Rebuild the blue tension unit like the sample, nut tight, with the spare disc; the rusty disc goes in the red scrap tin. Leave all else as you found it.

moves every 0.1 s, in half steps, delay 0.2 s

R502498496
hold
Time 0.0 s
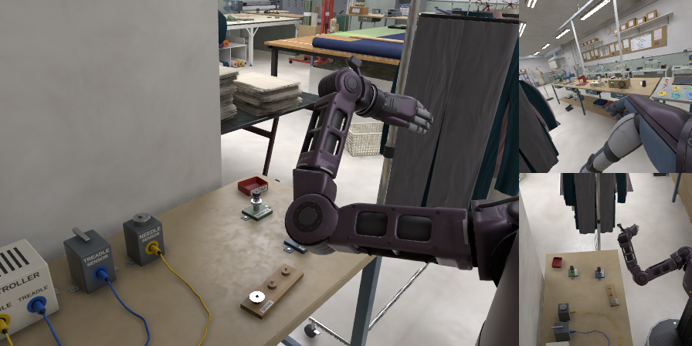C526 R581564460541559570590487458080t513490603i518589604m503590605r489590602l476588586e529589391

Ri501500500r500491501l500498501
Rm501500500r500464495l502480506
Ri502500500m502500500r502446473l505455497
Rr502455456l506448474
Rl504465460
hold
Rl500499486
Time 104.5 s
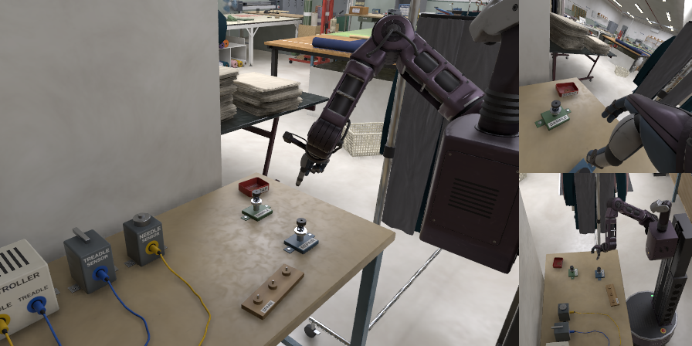C526 R533617493471595513533498594053t512506604i520572605m506572605r492534555l482533550e577528487

hold
hold
hold
hold
hold
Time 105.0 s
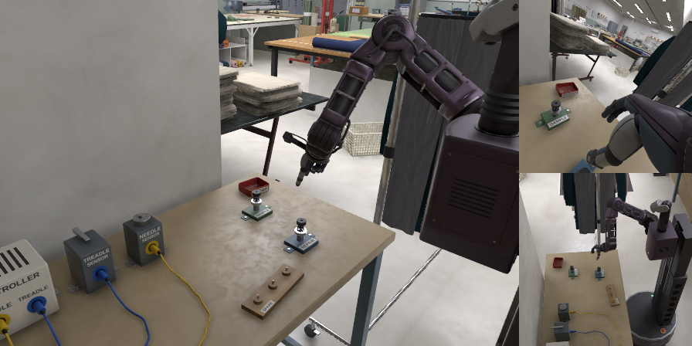C526 R533617493471595513533498594053t512506604i520572605m506572605r492534555l482533550e577528487

done
